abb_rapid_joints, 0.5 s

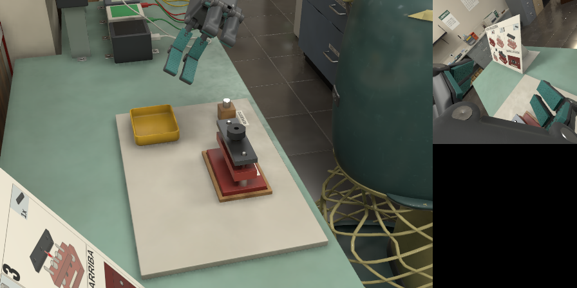R joints 151 11 61 118 -49 6 -114, 512 332 267, 21 90 -39, 52 -44 -74, 112. Torso joints 423. Camera 491 1051 623, -1 -81 -58, -100 1 0
MoveAbsJ [151.2,11.0,60.9,118.4,-49.1,6.4,-113.6], vmax, fine, tool0;
g_MoveTo 111.9;
Set_torso [423.4];

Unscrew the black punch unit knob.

MoveAbsJ [158.1,4.9,57.1,113.9,-17.7,-5.0,-80.6], vmax, fine, tool0;
